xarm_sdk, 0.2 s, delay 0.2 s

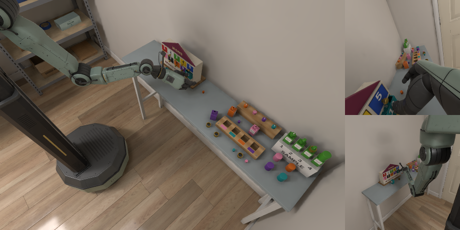R 671 -462 113, 82 -12 -56, -14 -99 0, 38, tips 19 17 149, 19 95 150, 8 53 89, -13 48 80. Base. Camera 31 -1012 1008, 37 41 -83, 72 -69 -2
arm.set_servo_cartesian([671.4, -462.0, 113.1, -179.7, -56.0, -8.6])
arm.set_gripper_position(281)
arm.move_thumb(19.2, 16.8, 148.7)
arm.move_index(19.0, 95.3, 149.9)
arm.move_middle(8.0, 52.6, 89.1)
arm.move_ring(-13.4, 48.5, 79.7)
base.move(0.0, 0.0, 0.0)

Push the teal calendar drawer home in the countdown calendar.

arm.set_servo_cartesian([684.3, -462.9, 110.5, -179.7, -55.9, -8.7])
arm.set_gripper_position(277)
arm.move_thumb(19.6, 17.0, 148.6)
arm.move_middle(8.3, 52.9, 88.9)
arm.move_ring(-13.4, 48.0, 79.4)
